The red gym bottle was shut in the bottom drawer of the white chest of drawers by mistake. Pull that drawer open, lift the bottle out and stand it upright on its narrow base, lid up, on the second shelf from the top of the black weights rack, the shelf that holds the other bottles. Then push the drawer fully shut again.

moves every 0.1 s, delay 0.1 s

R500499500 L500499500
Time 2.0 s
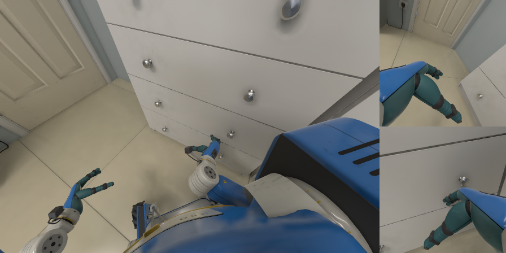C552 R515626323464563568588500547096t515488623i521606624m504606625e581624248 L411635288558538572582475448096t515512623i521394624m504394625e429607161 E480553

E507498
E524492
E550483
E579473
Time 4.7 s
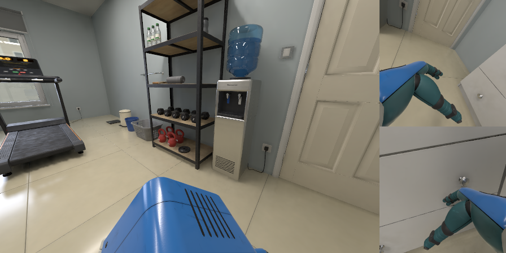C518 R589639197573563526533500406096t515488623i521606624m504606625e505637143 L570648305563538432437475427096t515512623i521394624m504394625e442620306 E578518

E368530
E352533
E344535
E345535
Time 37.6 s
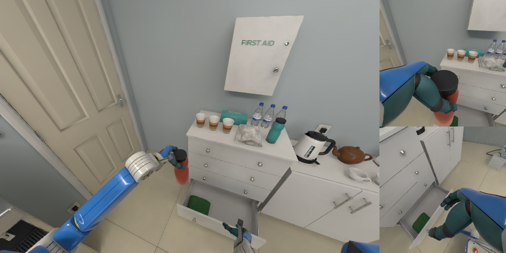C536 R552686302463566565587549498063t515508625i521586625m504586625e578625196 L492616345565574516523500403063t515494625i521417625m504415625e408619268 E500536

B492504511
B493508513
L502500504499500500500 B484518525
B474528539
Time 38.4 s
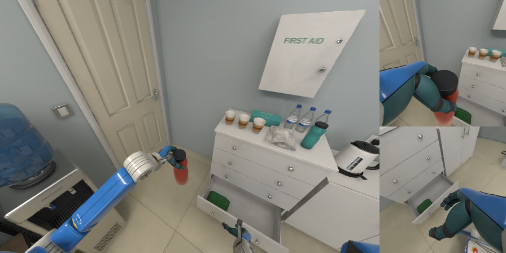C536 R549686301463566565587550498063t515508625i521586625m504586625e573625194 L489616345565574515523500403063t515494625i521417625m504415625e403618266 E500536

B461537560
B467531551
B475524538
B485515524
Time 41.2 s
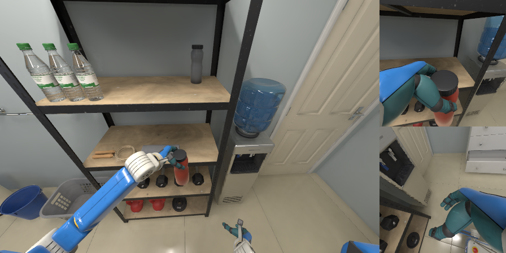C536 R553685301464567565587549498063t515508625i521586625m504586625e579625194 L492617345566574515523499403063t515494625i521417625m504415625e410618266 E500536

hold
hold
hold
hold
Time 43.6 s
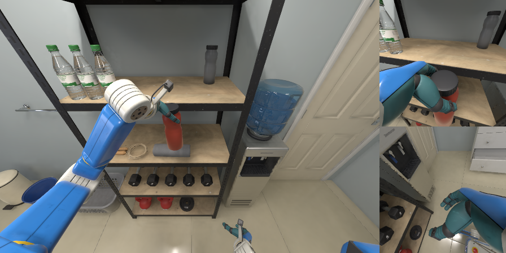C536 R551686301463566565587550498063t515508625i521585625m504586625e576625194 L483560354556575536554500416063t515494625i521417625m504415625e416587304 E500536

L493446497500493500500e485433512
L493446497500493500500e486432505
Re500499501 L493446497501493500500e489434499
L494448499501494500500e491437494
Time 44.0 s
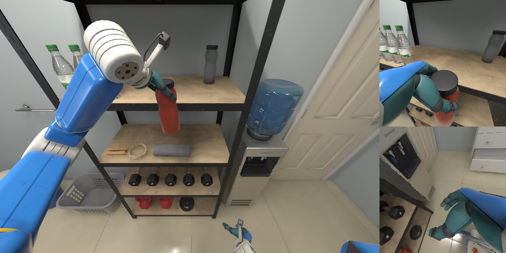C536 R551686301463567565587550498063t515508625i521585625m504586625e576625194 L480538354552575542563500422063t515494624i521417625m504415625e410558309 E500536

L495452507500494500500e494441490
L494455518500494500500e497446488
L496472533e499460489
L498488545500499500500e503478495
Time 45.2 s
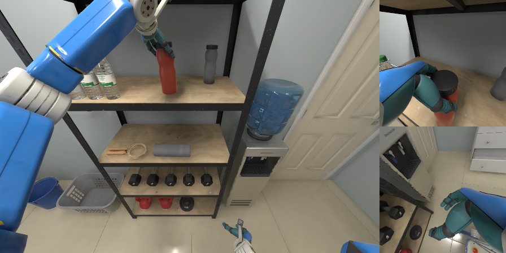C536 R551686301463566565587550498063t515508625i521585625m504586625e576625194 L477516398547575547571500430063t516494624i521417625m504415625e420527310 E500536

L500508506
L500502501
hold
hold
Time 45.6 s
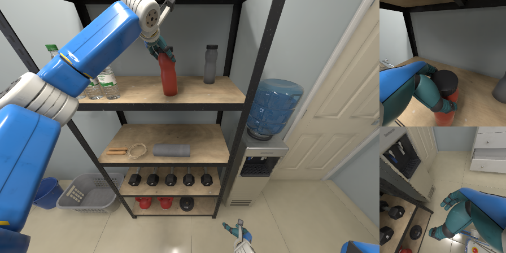C536 R551686301463566565587550498063t515508625i521585625m504586625e576625194 L477520402547574548571500430063t516494624i521417625m504415625e421529311 E500536

hold
hold
L500499498
L499499497t502455489
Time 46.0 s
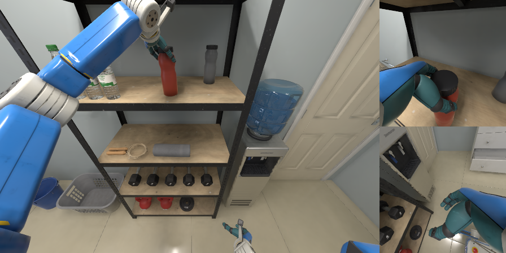C536 R551686301463566565587550498063t515508625i521585625m504586625e576625194 L477520402547574548571500430063t516494624i521417625m504415625e421529311 E500536

hold
hold
hold
L500499498
L500500498
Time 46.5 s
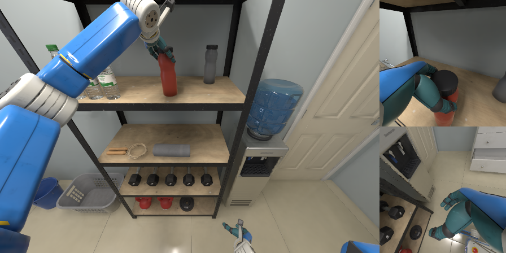C536 R551686301463566565587550498063t515508625i521585625m504586625e576625194 L477520402547574548571500430063t515494624i521417625m504415625e421529311 E500536

L500502498
L500502498
L500502498
L499503499
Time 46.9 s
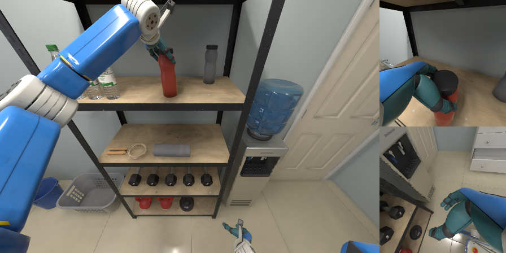C536 R551686301463566565587550498063t515508625i521585625m504586625e576625194 L477521401547574548571501430063t515494624i521417625m504415625e420530311 E500536

L499498499
hold
hold
hold
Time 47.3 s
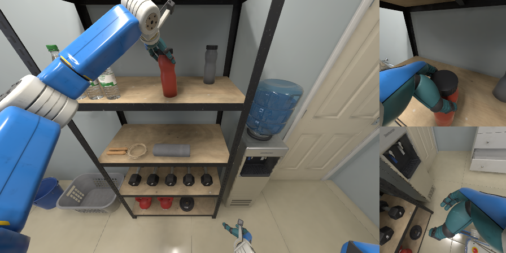C536 R551686301463566565587550498063t515508625i521585625m504586625e576625195 L476521402547574548571500430063t515494624i521417625m504415625e420530311 E500536

hold
hold
Lt501476498i499515499m501509499
L499498499t501500500i500501500m500501500
Lt500502500i500498500m500498500
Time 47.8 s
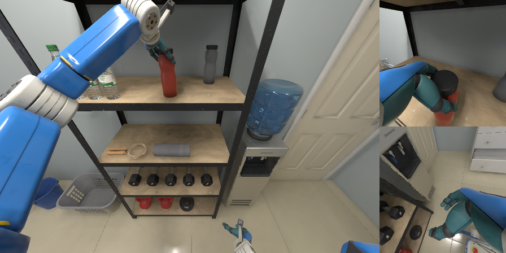C536 R551686301463566565587550498063t515508625i521585625m504586625e576625194 L477521402547574548571500430064t515494624i521416626m504415625e420530311 E500536

Lt500503500i500496500m500496500
Lt500509499i500490500m500489500
Lt500519497i500480499m500479500
Lt500516498i500484499m500483500
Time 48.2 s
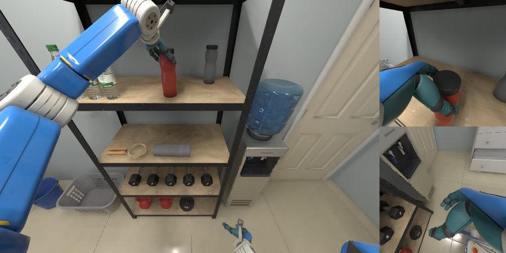C536 R551686301463566565587550498063t515508625i521585625m504586625e576625194 L476521402547574548571500430078t515502624i521409626m504407626e420530311 E500536

L500498498t500508499i500490498
hold
Lt500498501
hold
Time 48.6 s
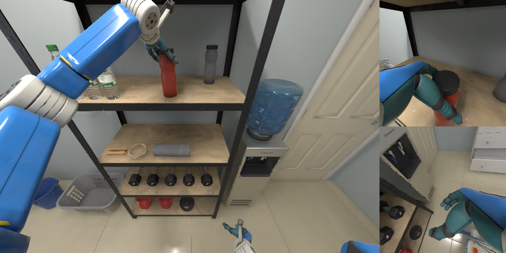C536 R551686301463566565587550498063t515508625i521585625m504586625e576625194 L476521402547574548571500430096t515514623i521398625m504394625e420530311 E500536

hold
hold
L500498498
L496497495
L489495488
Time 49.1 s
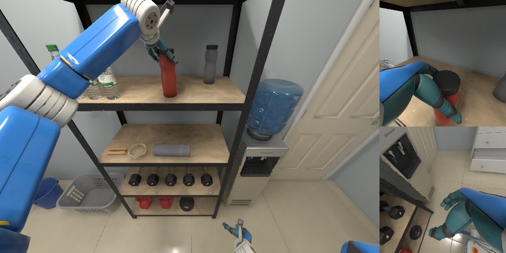C536 R551686301463566565587550498063t515508625i521585625m504586625e576625194 L476521401547574548571500430096t515513623i521398626m504394625e420530311 E500536

L482494480
L478493474
L479495468
L485497462
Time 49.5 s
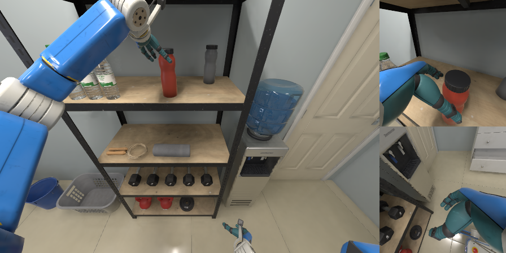C536 R551686301463566565587550498063t515508625i521585625m504586625e576625194 L470519394547574548571501430096t515513623i521398626m504394625e412531308 E500536

L492500456e476500486
L497501451
L500504446
L501508446
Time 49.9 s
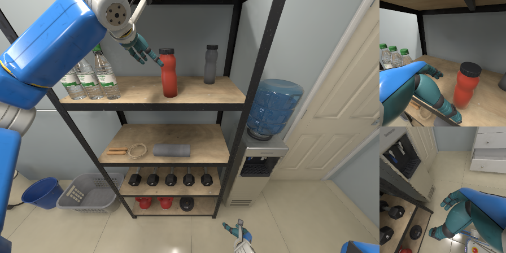C536 R551686301463567565587550498063t515508625i521585625m504586625e576625194 L465520376547574548571501430096t515513623i521398626m504393625e401532301 E500536

L501518454
L501534467
L501545482e482520489
L501551493499501500500e485522490
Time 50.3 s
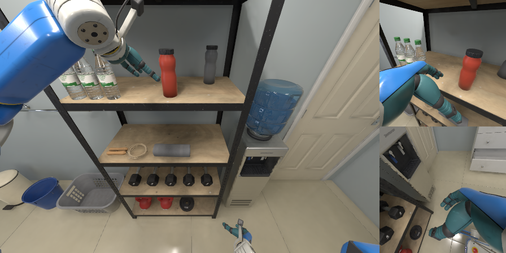C536 R551686301463566565587550498063t515508625i521585625m504586625e576625195 L465528358547574549571501430096t515513623i521398626m504393625e393536297 E500536

L501553498e487526492
L501553499e489527493
L501552498e490524492
L501552498499501500500e491525492
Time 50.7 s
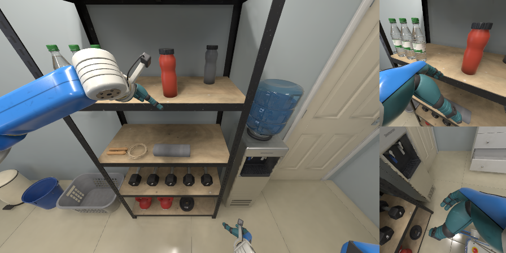C536 R551686301463567565587550498063t515508625i521585625m504586625e576625195 L466552356547574548571501429096t515513623i521398626m504393625e387547292 E500536

L501551498
L500552499
L501552499
L501553498e497526492
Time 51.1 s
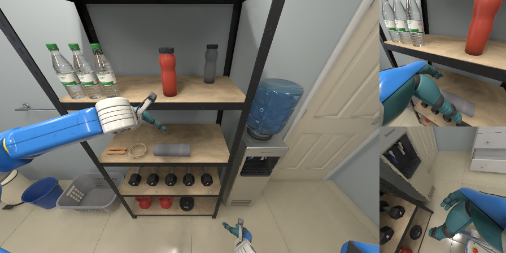C536 R551685301463566565587550498063t515508625i521585625m504586625e576625195 L465574356547575547570500429096t515513623i521398626m504393625e384558289 E500536

L498553496e494524488
L494551492e492523484
L489548486e489521479
L483545480e485515473
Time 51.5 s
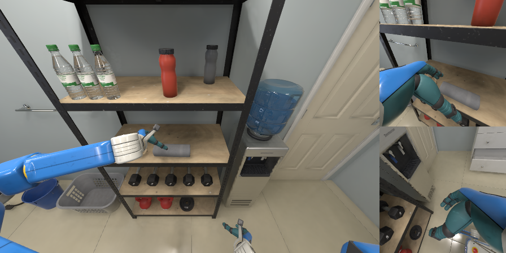C536 R551686301463567565587550498063t515508625i521585625m504586625e576625195 L464599354548575547570500429096t515513623i521398626m504393625e382569284 E500536

L479542476
L477539474
L477536475500501500500
L479533477
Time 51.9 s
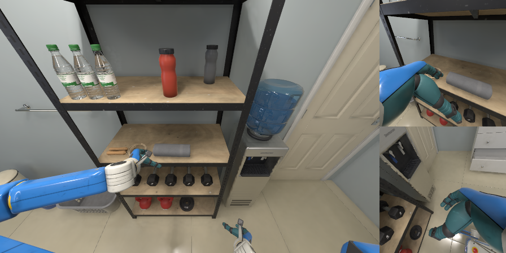C536 R551686301463566565587550498063t515508625i521585625m504586625e576625195 L456618345547575547570500429096t515513623i521398626m504393625e375575271 E500536

L483527481e491498478
L488519486
L493511492
L498504496
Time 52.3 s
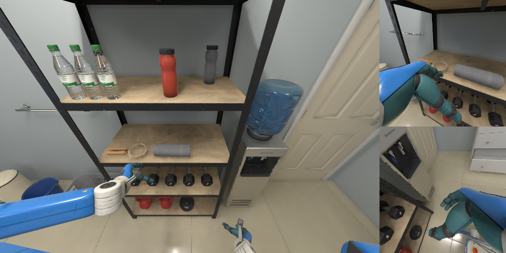C536 R551686301463567565587550498063t515508625i521585625m504586625e577625195 L448630337548574546569500428096t515513623i521398626m504393625e371575261 E500536

hold
hold
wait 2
L503498500
hold
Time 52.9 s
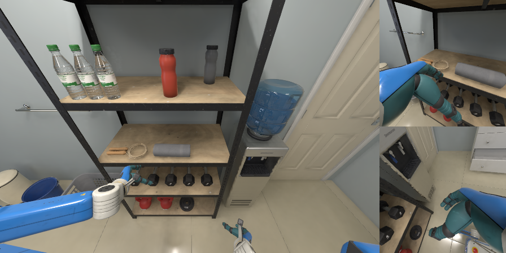C536 R551686301463566565587550498063t515508625i521585625m504586625e576625195 L447632336548574546569500428096t515513623i521398626m504393625e371575260 E500536

hold
hold
R501500499 L501499499
R501502499e500503500 L501502499e500503500
R501506499e500508500 L501506498e500507500
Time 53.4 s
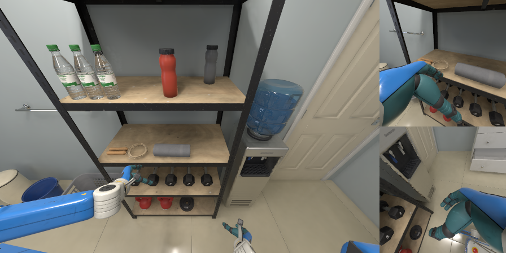C536 R551686301463567565587550498063t515508625i521585625m504586625e576625195 L447632337548574546569500428096t515513623i521398626m504393625e371575260 E500536

R500510499e500513500 L501510499e500511500
R500514499e500516500 L501513499e500515500
R501518499e500519500 L500517499e500519499
R501522499e500521500 L501521499e500522499
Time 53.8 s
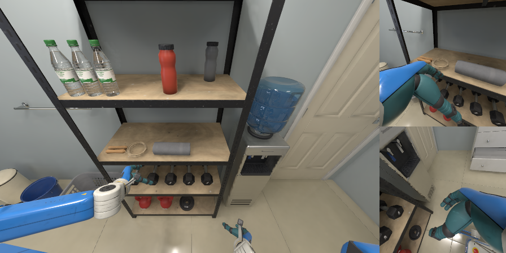C536 R551686301463567565587550498063t515508625i521585625m504586625e576625195 L447632337548575546569500428096t515513623i521398626m504393625e371575260 E500536

R501525499e499522501 L501525499e501525499
R500523500e499521501 L501523499e501523499
R501520499e499520500 L500520499e500520499
R501519499e500520500 L500518499e500519500
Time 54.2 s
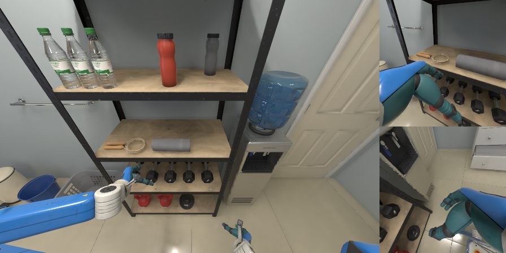C536 R551687301463566565587550498063t515508625i521585625m504586625e576625195 L448633337548574546569500428096t515513623i521398626m504393625e371576260 E500536

R500519499e500520500 L501518499e500520500
R500520499e500520500 L501519499e500521500
R501518499e500520500 L501518499e500519500
R501518500e500520500 L501518499e500520500
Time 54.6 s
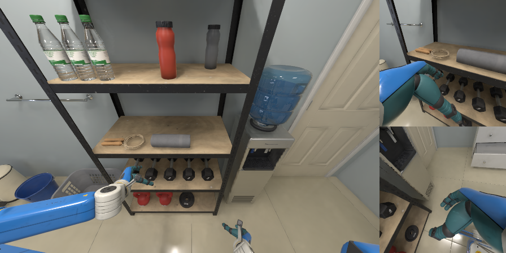C536 R551688301463566565587550498063t515508625i521585625m504586625e576625195 L447634337548574546569500428096t515513623i521398626m504393625e371577260 E500536

R501519499e500520500 L500518499e500520500
R500518499e500520500 L500518499e500519500
R500518499e500520500 L501517499e500519500
R501519499e500520500 L501519499e500520500
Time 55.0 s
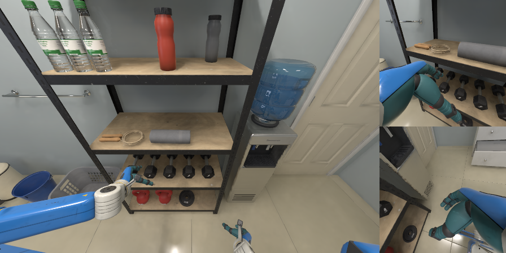C536 R551688301463566565587550498063t515508625i521585625m504586625e576625195 L447634337548575546570500428096t515513623i521398626m504393625e371576260 E500536

R501520499e500520500 L501519499e500521500
R501519499e500520500 L501518499e500520500
R500517499e500520500 L501517499e500519500
R500519499e500521500 L500519499e500520500
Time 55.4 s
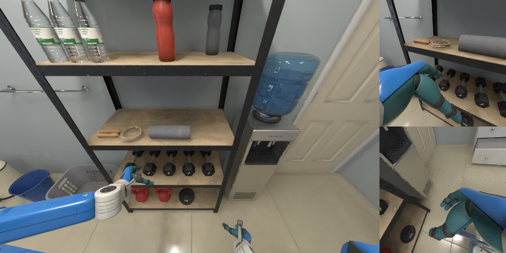C536 R551688301463566565587550498063t515508625i521585625m504586625e576625195 L448633337548574546569500428096t515513623i521398626m504393625e371576260 E500536

R501521499e500521500 L500520499e500521500
R501521500e500521500 L501520499e500521500
R500520500e500521500 L501520499e500521500
R500519500e500521500 L501519499e500521500
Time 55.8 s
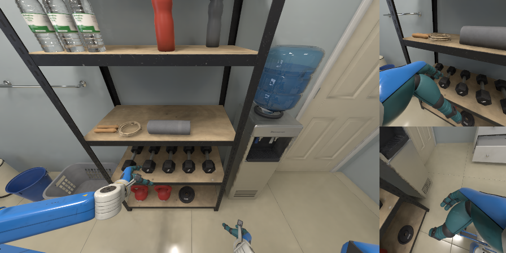C536 R551688301463567565587550498063t515508625i521585625m504586625e576625195 L447634337548574546569500428096t515513623i521398626m504393625e371576260 E500536

R501518499e500520500 L501518499e500520500
R501519499e500520500 L501518499e500520500
R500519499e500520500 L500518499e500520500
R500519499e500521500 L500519499e500520499
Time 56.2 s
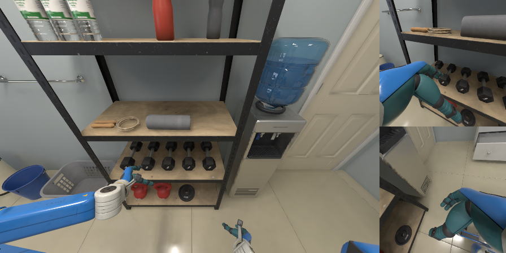C536 R551688301463566565587550498063t515508625i521585625m504586625e576625195 L448633337548574546569500428096t515513623i521398626m504393625e371576260 E500536

R501518500e500520500 L501518499e500520500
R501519499e500520500 L501519499e500520500
R500518499e500520500 L501517499e500519500
R500515499e501520499 L500513499e499516500
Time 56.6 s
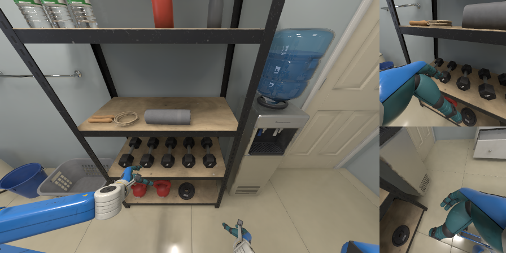C536 R551687301463566565587550498063t515508625i521585625m504586625e576625195 L447634337548574546569500428096t515513623i521398626m504393625e371576260 E500536

R501510499e502516499 L500509499e499512501
R501505500e501509500 L501505499e500508501
R500502500
L501500499
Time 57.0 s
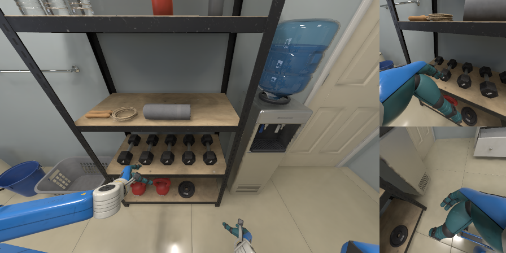C536 R551685301463567565587550498063t515508625i521585625m504586625e576625195 L447631337548575546570500428096t515513623i521398626m504393625e371575260 E500536

hold
hold
hold
R501500499 L501500500
R501503499e501504500 L501503500e500504500
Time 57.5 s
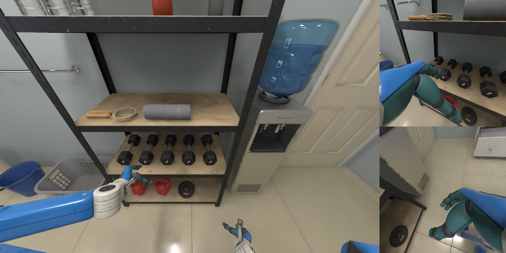C536 R551686301463567565587550498063t515508625i521585625m504586625e576625195 L447632337548574546569500428096t515513623i521398626m504393625e371575260 E500536

R501507499e501509500 L501507499e500508500
R500511500e500513500 L500510499e500512500
R500514500e500516500 L500514499e500515499
R500519500e500519500 L501518499e500519499
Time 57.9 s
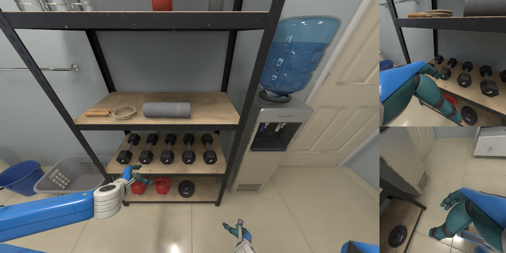C536 R551686301463567565587550498063t515508625i521585625m504586625e576625195 L447632337548575546569500428096t515513623i521398626m504393625e371575260 E500536

R501522499e499520500 L501521499e500522500
R501524499e499521500 L500524499e501524499
R500522499e499521500 L500522499e500523499
R500521500e499521500 L501521500e500522500
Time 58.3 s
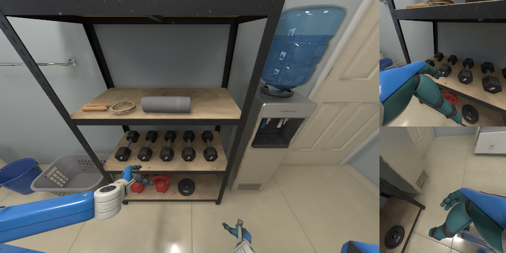C536 R551687301463566565587550498063t515508625i521585625m504586625e576625195 L447633337548575546569500428096t515513623i521398626m504393625e371576260 E500536

R500520500e500520500 L501519500e500521500
R501519499e501520500 L500518499e500519500
R501519499e501520500 L500518499e500519500
R500518499e500520500 L501518499e500519500
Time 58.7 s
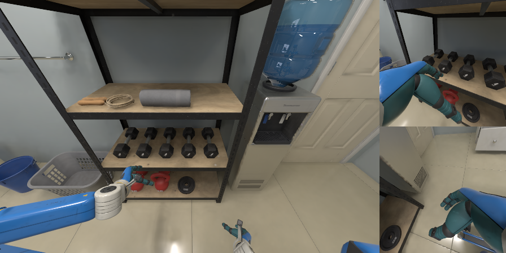C536 R551688301463566565587550498063t515508625i521585625m504586625e576625195 L447634337548574546569500428096t515513623i521398626m504393625e371576260 E500536

R500519500e499520500 L501519499e500520500
R500519500e500520500 L500518500e500520500
R501519499e500520500 L500518500e500520500
R501519499e500520500 L500519499e500520500
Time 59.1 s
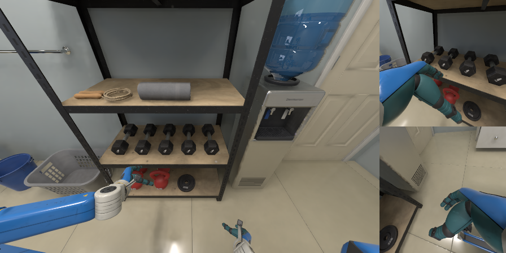C536 R551688301463566565587550498063t515508625i521585625m504586625e576625195 L447634337548574546569500428096t515513623i521398626m504393625e371576260 E500536

R500519500e500521500 L501519499e500520500
R500520500e500521500 L501520499e500521500
R500519500e500520500 L501519499e500521500
R501519499e500520500 L500518499e500520499
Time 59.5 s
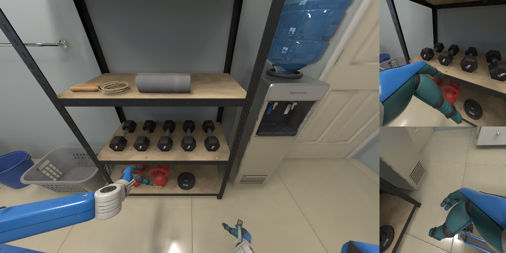C536 R551688301463566565587550498063t515508625i521585625m504586625e576625195 L448634337548574546569500428096t515513623i521398626m504393625e371576260 E500536

R500519499e500520500 L500518500e500520500
R500518499e500520500 L500518500e500519500
R500519500e500520500 L501518499e500520500
R501520500e500520500 L501519499e500520500
